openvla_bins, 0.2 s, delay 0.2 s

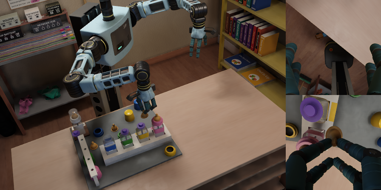R 21 65 1358, 11 75 65, -54 -50 67, 4, tips 19 -8 131, 19 12 131, -19 5 131, -19 -6 130. L 301 -251 1570, 11 76 64, -45 62 -64, 112, tips 19 66 131, 19 -66 131, -19 -66 131, -19 66 131. Base. Camera 1107, -11 -76 -64

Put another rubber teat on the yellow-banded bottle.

125 136 125 128 128 128 0 128 128 128 128 128 128 128 128 128 128 128 128 128 128 128 128 128 128 255 128 128 128 128 128 128 128 128 128 128 128 128 128 128 128
